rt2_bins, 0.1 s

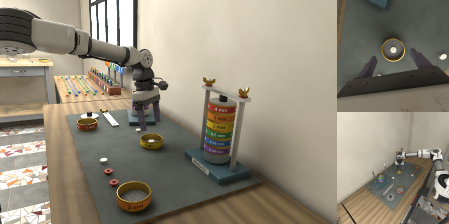R 815 -122 964, 17 -12 -98, -61 -79 0, 92. Base. Camera 698 -916 1264, 21 93 -30, 98 -20 5

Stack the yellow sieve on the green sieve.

0 128 128 127 131 133 125 41 128 128 128
